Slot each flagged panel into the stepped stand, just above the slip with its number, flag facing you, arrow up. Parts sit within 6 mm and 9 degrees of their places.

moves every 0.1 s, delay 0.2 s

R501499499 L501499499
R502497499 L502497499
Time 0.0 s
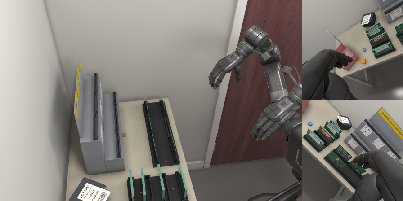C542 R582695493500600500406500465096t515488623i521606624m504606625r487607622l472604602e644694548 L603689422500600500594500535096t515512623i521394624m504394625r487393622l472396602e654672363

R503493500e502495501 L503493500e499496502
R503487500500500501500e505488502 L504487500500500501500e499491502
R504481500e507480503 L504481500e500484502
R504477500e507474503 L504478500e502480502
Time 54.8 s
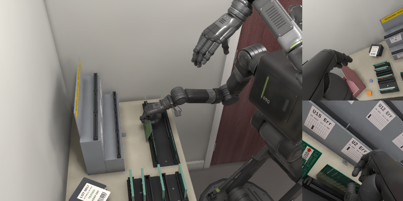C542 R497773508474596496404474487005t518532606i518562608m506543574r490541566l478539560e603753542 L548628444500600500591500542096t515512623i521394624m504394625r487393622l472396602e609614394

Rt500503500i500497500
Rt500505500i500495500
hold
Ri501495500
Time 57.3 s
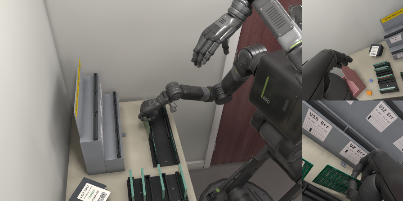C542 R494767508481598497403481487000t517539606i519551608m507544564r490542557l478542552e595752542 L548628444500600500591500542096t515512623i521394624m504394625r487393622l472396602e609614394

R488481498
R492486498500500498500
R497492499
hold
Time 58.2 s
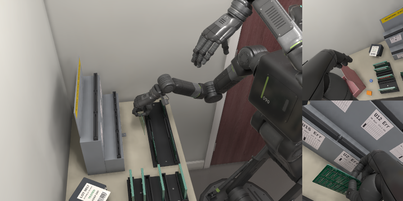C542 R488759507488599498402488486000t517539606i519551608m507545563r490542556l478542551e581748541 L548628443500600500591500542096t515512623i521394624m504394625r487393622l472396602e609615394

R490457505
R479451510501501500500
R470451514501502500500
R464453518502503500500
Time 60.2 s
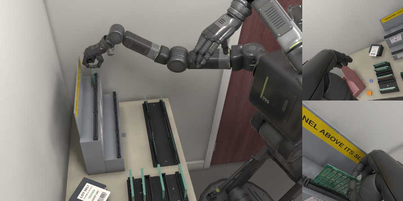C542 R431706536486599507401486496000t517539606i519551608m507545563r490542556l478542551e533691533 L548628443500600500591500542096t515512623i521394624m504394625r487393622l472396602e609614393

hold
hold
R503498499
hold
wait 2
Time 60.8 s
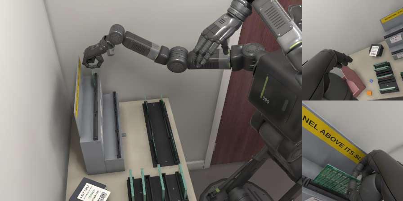C542 R431706536486599507401486496000t517539606i519551608m507545563r490542556l478542551e533692533 L548628443500600500591500542096t515512623i521394624m504394625r487393622l472396602e609614393

R502500500
R502502500
R502505500
R501506499
R501507499t501505498i502494496r500501500
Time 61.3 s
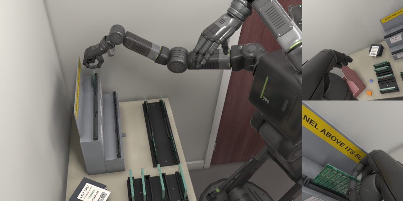C542 R431707536486599507401486496000t517539606i519551608m507545563r490542556l478542551e534692533 L548628443500600500591500542096t515512623i521394624m504394625r487393622l472396602e609614394

R502507499
R503505498
R503504497
R502507497499500499500
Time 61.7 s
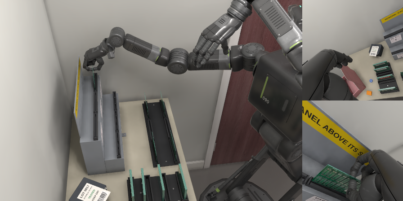C542 R431709536485599507401486496000t518539606i522550607m507545563r490543556l478542551e534694533 L548628443500600500591500542096t515512623i521394624m504394625r487393622l472396602e609614394

R501509500496500499500
R500511503494500498500
R500511506494500499500
R501508503496500499500
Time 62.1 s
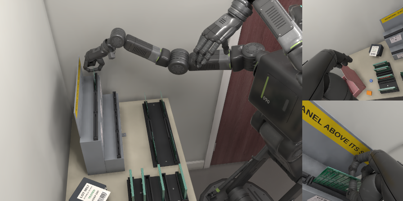C542 R431711536485599505401485497000t517539606i523550607m507545563r490543556l478542551e534695533 L548628443500600500591500542096t515512623i521394624m504394625r487393622l472396602e609615394

R501508502
Rt503506498i498494496
hold
hold
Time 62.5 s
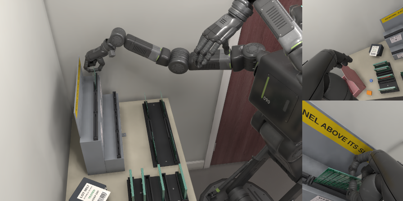C542 R431711536486599499401486498000t517539606i523550607m507545562r490543556l478542551e534694534 L549628443500600500591500542096t515512623i521394624m504394625r487393622l472396602e609615394

R501497500
R502481498500500501500
R504471497
R505476497
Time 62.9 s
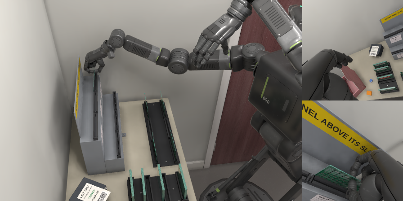C542 R431714537487599499401487498000t517538606i522550607m507545563r490543556l478542551e534694534 L547628444500600500591500542096t515512623i521394624m504394625r487393622l472396602e609615394

R503485499
hold
R501499500
Rt503507497i499494496
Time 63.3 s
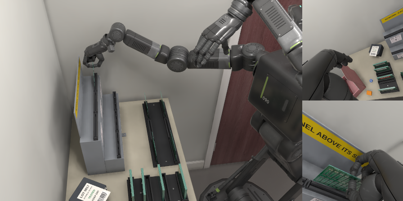C542 R431705536485599499401485498000t518539606i522550607m507545563r490543556l478542551e534691534 L548628443500600500591500542096t515512623i521394624m504394625r487393622l472396602e609614393

hold
R503500498502501499500
R503503496506504498500
R503505495508505497500
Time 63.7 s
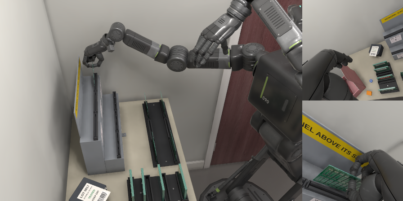C542 R431705537486599499401486498000t518539606i522550607m507545563r490543556l478542551e533691534 L548628444500600500591500542096t515512623i521394624m504394625r487393622l472396602e609614394

R503505496508504498500
R502504498506503498500
R502506499
R502506499
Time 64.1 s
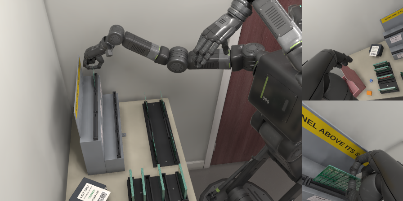C542 R432707536489599508401489502000t518539606i522550607m507545563r490543556l478542551e533691532 L548628443500600500591500542096t515512623i521394624m504394625r487393622l472396602e609614393

R502507500
R502506499
R502504497
R502503497499500500500
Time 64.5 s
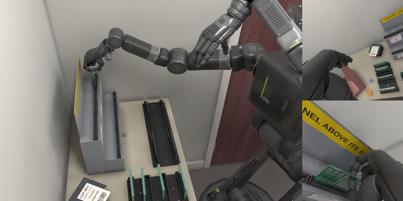C542 R432710536490599511401490503000t518539606i522550607m507545563r490543556l478542551e533693531 L548628443500600500591500542096t515512623i521394624m504394625r487393622l472396602e609614394

R502503499497500500500
R502505502494500499500
R501506505493500499500
R501504505494500500500
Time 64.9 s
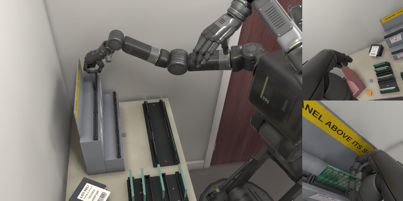C542 R432712535490599510401490503000t518539606i522550607m507545563r490543556l478542551e534694531 L548628443500600500591500542096t515512623i521394624m504394625r487393622l472396602e609614394

hold
hold
hold
R502498500
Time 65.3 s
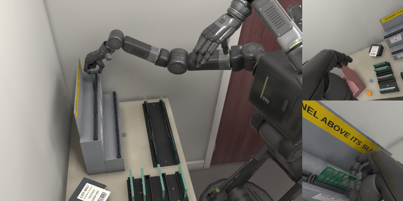C542 R432715537491600502400491504000t518539606i522550607m507545563r490543556l478542551e534694533 L548628443500600500591500542096t515512623i521394624m504394625r487393622l472396602e609614394

hold
R502498501
R502498501
hold
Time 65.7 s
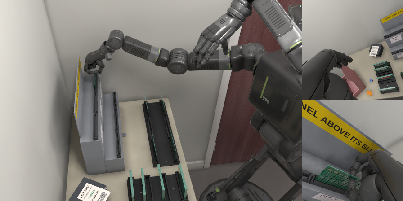C542 R432715537491600502400491504000t518539606i522550607m507545563r490543556l478542551e534694533 L548628443500600500591500542096t515512623i521394624m504394625r487393622l472396602e609614393

hold
hold
Rt501504498i499496498
Rt500500499i500499500
Rt500499500i500501500
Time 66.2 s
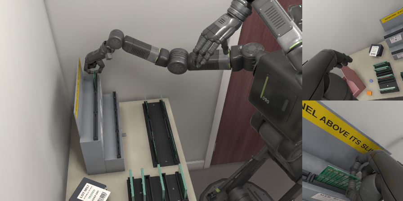C542 R432715537491600502400491504000t518539606i522550607m507545563r490543556l478542551e534694533 L548628443500600500591500542096t515512623i521394624m504394625r487393622l472396602e609614394

Rt500498500i500502500
Rt501498500i501503500
Rt501497500i501503500
Rt500494500i499509500m500499505r500500503l500499501
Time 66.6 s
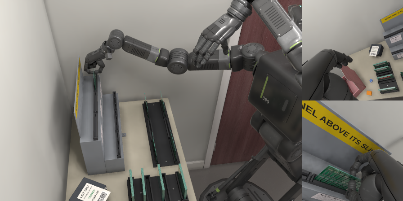C542 R432715537491600502400491504000t518537607i522552608m507545563r490543556l478542551e534694533 L548628443500600500591500542096t515512623i521394624m504394625r487393622l472396602e609614393

Rt499496500i497508500m500499506r500499504l500498503
Ri496506500m500500506r501496505l501497506
Rm499500506r500498506l501499503
R502494500m499500505r500500504
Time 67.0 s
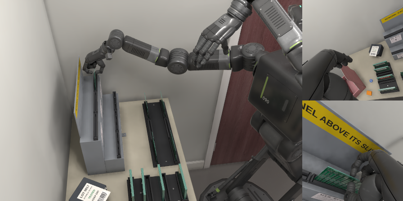C542 R432715537491600502400491504004t518532606i521560608m507544567r490543558l478541552e534694533 L548628443500600500591500542096t515512623i521394624m504394625r487393622l472396602e609614393

R502486500i499500500m500499504r500501503l500500502
R503477500m500500503r500500502l500500502
R505468500m500500501
R513466501l500500502
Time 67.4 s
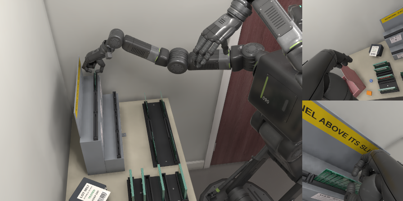C542 R432713537491600502400491504005t518532606i519562608m506543573r490541564l478540556e534693533 L548628443500600500591500542096t515512623i521394624m504394625r487393622l472396602e609614393

R526469503r500500501
R532478504
R530484504l501499501
R520489502
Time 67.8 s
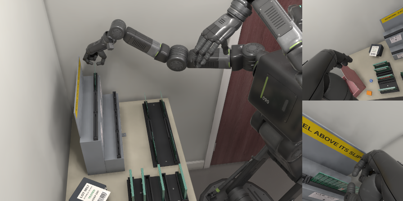C542 R436701538491600502401491504005t518532606i518562608m506543574r490540566l478540559e534691534 L548628443500600500591500542096t515512623i521394624m504394625r487393622l472396602e609614393

R511494500
R504497499500500499500
hold
hold
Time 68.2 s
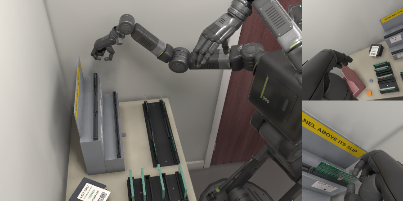C542 R444697539490600502401490504005t518532606i518562608m506543574r490540566l479539560e536696538 L548628444500600500591500542096t515512623i521394624m504394625r487393622l472396602e609614394

hold
hold
hold
R501498499
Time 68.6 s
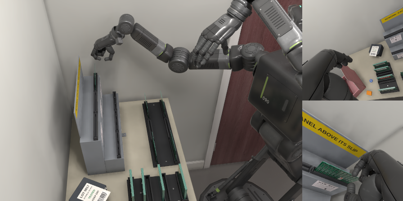C542 R444697539491600502400491504005t518532606i518562608m506543574r490540566l479539560e536696538 L548628443500600500591500542096t515512623i521394624m504394625r487393622l472396602e609614393

hold
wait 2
R502498499
Rt500497504i499503505m500500504
Rt500486514i499517515m499505523
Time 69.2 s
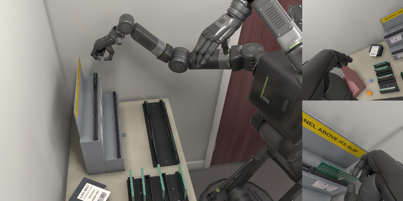C542 R444697539491600502400491504005t518532606i518562608m506543574r490540566l479539560e536696538 L548628443500600500591500542096t515512623i521394624m504394625r487393622l472396602e609614393

Rt500470518i501532517m498528544
Rt499462512i503536510m498552545
Ri505525501m501552526
Rt498485498i505511498m502536507
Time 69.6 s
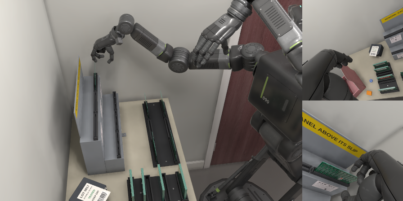C542 R444697539491600502400491504046t518511624i517587626m504557610r490540566l479539560e536696538 L548628443500600500591500542096t515512623i521394624m504394625r487393622l472396602e609614394

Rt498494498i504503499m502518499
hold
hold
R510503501t500508501i500499500m500496500
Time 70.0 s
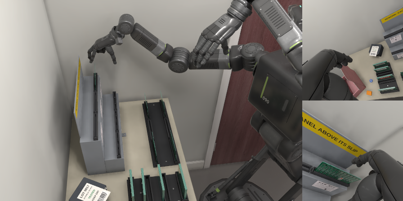C542 R444697539491600502400491504096t516489623i523602626m506605625r490540566l479539560e536696538 L548628443500600500591500542096t515512623i521394624m504394625r487393622l472396602e609614394

R520510502t500514502i500493500m500490501
R533521504500499500500t500517501i500491499m500487500
R541528505500498499500t500514500i500493499m500488500
R545535506500496498500t500512500i500492499m500488500
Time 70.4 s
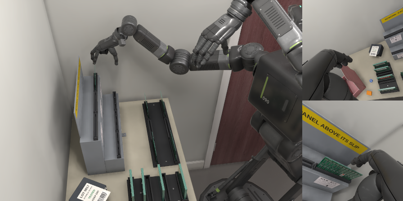C542 R449700539491600502400491504085t515498624i523597627m506599625r490540566l479539560e537700540 L548628443500600500591500542096t515512623i521394624m504394625r487393622l472396602e609614393

R545540506499496498500t500513500i500488500m500488500
R543543505499495498500t500515500i500488500m500488500
R542546505499495498500t500512500i500488500m500488500
R540547505500494497500t500509500i500488500m500488500
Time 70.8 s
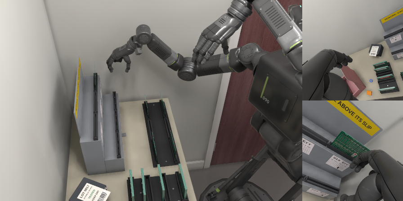C542 R465714542492600502400492499054t515515624i523584625m506584625r490540566l479539560e549717548 L548628444500600500591500542096t515512623i521394624m504394625r487393622l472396602e609614394

R538549505500494497500t500507500i500488500m500488500
R535549504499495498500t500502500i500493500m500495500
R533550504499496498500t500502500i500495500m500495500
R531549504500497498500i500499500m500498500
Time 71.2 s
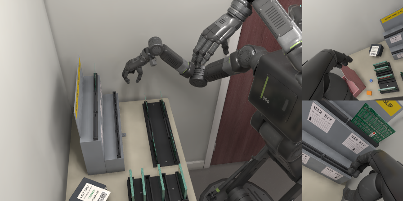C542 R480733544495600501401495492028t515526624i523569625m506569625r490540566l479539560e565732554 L548628443500600500591500542096t515512623i521394624m504394625r487393622l472396602e609615393

R528548503500497498500t500506498i500497499m500496498r500500498l500501498
R521540502500498499500t500501500i500499500m500499500r500500499l500501500
R514528501t500504499i500497499m500498499l500500499
R507514500t500506498i500496499m500497499r500500497l500500498
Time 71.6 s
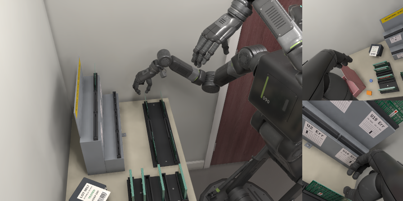C542 R492753545497600499401497487021t515530624i523566625m506565624r490540565l479539559e582742554 L548628443500600500591500542096t515512623i521394624m504394625r487393622l472396602e609615393

R503505499t500499500i500501500m500501500r500500501l500499501
Rt500502500i500500501m500499500r500500501l501500500
Rt500496501i500503501m500502501r500500502l500500502
Rt500503500i500499500m500499500r500500499l500500499
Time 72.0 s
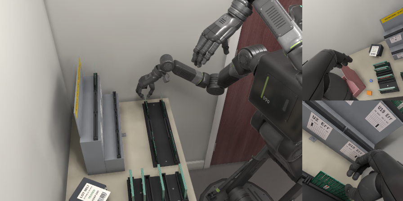C542 R494758546497600500401497487017t515532623i523564625m506564624r490540565l478539559e589745553 L548628443500600500591500542096t515512623i521394624m504394625r487393622l472396602e609615394

Rt500496501i500501500m500501501r500500501l500500501
Rt500497501
R499499499r500500501
hold
R499499498
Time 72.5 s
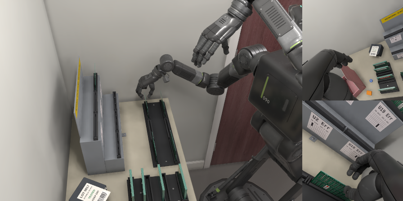C542 R494758546497600500401497487021t515529624i523565625m506565625r490540566l479539560e589745553 L548628443500600500591500542096t515512623i521394624m504394625r487393622l472396602e609615394

hold
hold
hold
R501505500
R502512501500499500500t500503500i500498500m500497500
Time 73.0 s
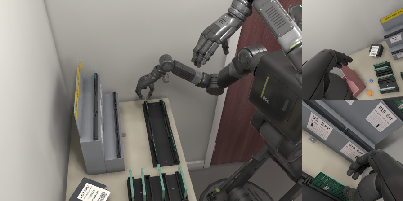C542 R494758545497600500401497487022t515529624i523566625m506565625r490540566l479539560e588745553 L548628443500600500591500542096t515512623i521394624m504394625r487393622l472396602e609615394

R503519501t500504500i500496500m500496500
R504522500i500496500
R504521499t500504499i500499500m500498499l500500499
R503517499t500501500i500499500m500499500l501500500
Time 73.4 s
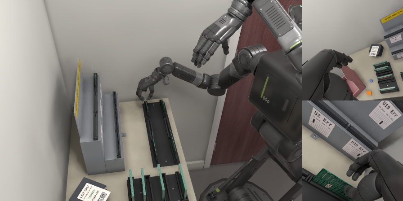C542 R494764546497600500401497486016t515531624i523563625m506562625r490540566l479539560e590746552 L548628443500600500591500542096t515512623i521394624m504394625r487393622l472396602e609615394

R502509500500500500500t500504499i500498499m500498499r500500499l500500499
R501503500t501509498i500495499m500495499r500500497l500500498
Rt500499500i500499500m500501500r499500500l500500501
Rt500498501m500499501r500500501l500500501
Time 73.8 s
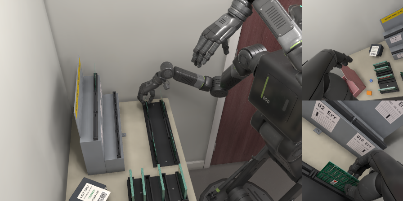C542 R495770546497600499401497486010t515535624i523561625m506560625r490540566l479539559e593748551 L548628443500600500591500542096t515512623i521394624m504394625r487393622l472396602e609615394

Rt499500502i500498501m500497501
Rt500502501
Rt500505500i500495500m500495500
Rt500506500i500494500m500495500
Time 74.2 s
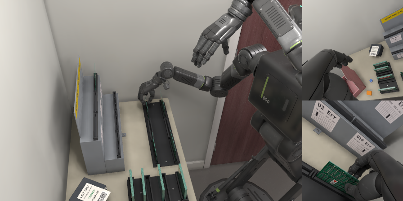C542 R495770546497600499401497486007t515536625i523559626m506557625r490540566l478539560e593748551 L548628443500600500591500542096t515512623i521394624m504394625r487393622l472396602e609615394

Ri500494500
Rt500502499i500499499m500499499
Rt501508496i499498498m500496497r500500499l500500499
Rt501514494i499495497m500494496r500500497l501500497
